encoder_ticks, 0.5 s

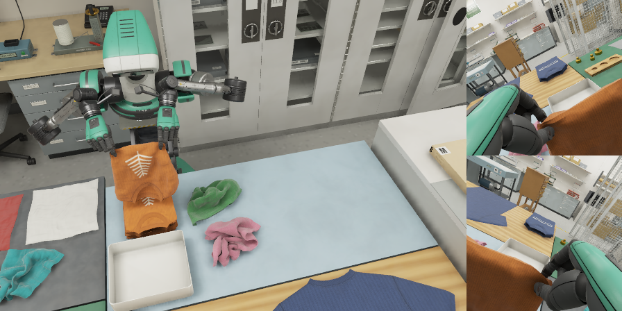R joints 103 36 -47 105 58 -91 56, 586 -84 1134, 27 27 -92, 96 4 29, 0, tips 17 40 123, 16 58 125, 7 45 63, -11 42 56, -22 41 51. L joints 121 44 -70 108 66 -82 69, 580 79 1132, 30 -23 -92, -95 -5 -30, 0, tips 17 -41 123, 16 -56 125, 6 -45 63, -10 -43 56, -22 -42 51. Torso joints 146. Base. Camera 1596 157 2077, -69 13 -71, 19 98 -1
3222,2462,1508,3244,2708,1018,2686,0,17,40,123,16,58,125,7,45,63,-11,42,56,-22,41,51,3430,2548,1250,3271,2801,1114,2832,0,17,-41,123,16,-56,125,6,-45,63,-10,-43,56,-22,-42,51,146,0,0,2048

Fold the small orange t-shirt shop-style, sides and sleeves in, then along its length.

3224,2458,1506,3242,2707,1016,2687,0,20,74,104,23,23,105,7,45,63,-11,43,56,-21,41,52,3429,2552,1251,3273,2802,1116,2831,0,21,-74,104,23,-22,105,6,-45,63,-10,-43,56,-21,-42,51,146,0,80,2049
